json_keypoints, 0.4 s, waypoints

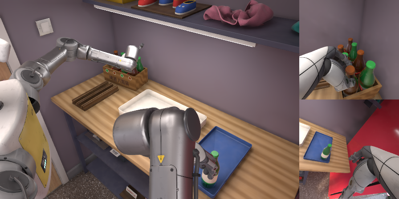R 482 -277 1215, 0 0 -100, 100 0 0, 104, tips 9 -10 133, 25 112 135, 7 113 135, -11 113 131. L 627 694 1026, 45 35 -82, 58 -81 -3, 24, tips 15 -30 134, 27 -69 135, 6 -72 135, -11 -46 60. Base. Camera 302 -557 1694, 26 76 -60, 94 -34 -2
{"right": {"points": [482.4, -276.5, 1335.1, 420.3, -276.5, 1215.2, 544.0, -276.5, 1214.9], "thumb": [8.8, -10.0, 133.1], "index": [24.9, 112.3, 134.9], "middle": [6.5, 112.7, 135.3], "ring": [-11.4, 113.1, 131.3]}, "left": {"points": [573.0, 652.0, 1125.3, 639.3, 675.7, 1025.6, 613.7, 711.7, 1026.9], "thumb": [15.2, -29.8, 133.8], "index": [27.0, -68.6, 135.1], "middle": [6.4, -71.8, 135.2], "ring": [-10.8, -46.1, 60.4]}, "base": [0.0, 0.0, 0.000]}

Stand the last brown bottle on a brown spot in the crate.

{"right": {"points": [482.2, -276.6, 1335.4, 420.1, -276.6, 1215.5, 543.8, -276.6, 1215.3]}, "left": {"points": [572.7, 651.8, 1124.5, 644.0, 668.3, 1024.5, 608.2, 718.4, 1026.2], "thumb": [14.2, -22.8, 133.8], "index": [25.0, -81.1, 135.2], "middle": [6.5, -79.3, 135.2], "ring": [-10.8, -45.1, 66.4]}}
